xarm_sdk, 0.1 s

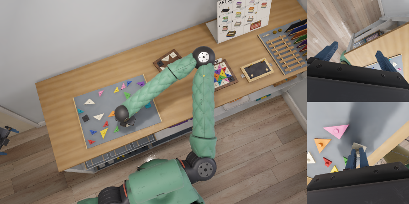R 474 37 854, 0 0 -100, -64 -77 0, 11. L 558 632 1044, 0 0 -100, 74 -67 0, 110. Camera 102 7 2222, 30 -12 -95, -38 -92 -1
right.set_servo_cartesian([474.1, 36.8, 854.1, 179.9, 0.0, -40.0])
right.set_gripper_position(82)
left.set_servo_cartesian([558.2, 632.1, 1044.0, -180.0, 0.0, 47.9])
left.set_gripper_position(850)

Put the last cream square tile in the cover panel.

right.set_servo_cartesian([499.4, -10.5, 857.9, 179.7, -0.1, -40.4])
right.set_gripper_position(0)
left.set_servo_cartesian([558.4, 631.2, 1044.6, -180.0, 0.0, 47.8])
